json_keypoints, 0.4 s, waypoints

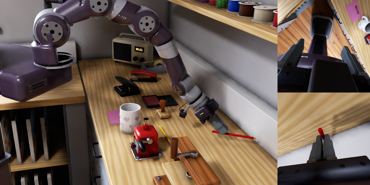R 409 -649 52, 17 -68 -71, 97 22 3, 7. L 287 -5 398, 0 0 -100, 0 -100 0, 94. Camera -677 -944 645, 79 48 -38, 52 -86 0
{"right": {"points": [387.6, -567.2, 137.3, 395.3, -652.0, 51.7, 421.7, -646.1, 52.5]}, "left": {"points": [287.3, -5.6, 518.3, 287.1, -62.3, 398.2, 287.1, 51.7, 398.5]}}

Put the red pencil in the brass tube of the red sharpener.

{"right": {"points": [368.9, -541.3, 250.2, 392.5, -611.9, 155.6, 411.2, -612.5, 162.8]}, "left": {"points": [287.0, -5.3, 518.4, 287.0, -62.1, 398.3, 287.0, 51.9, 398.5]}}
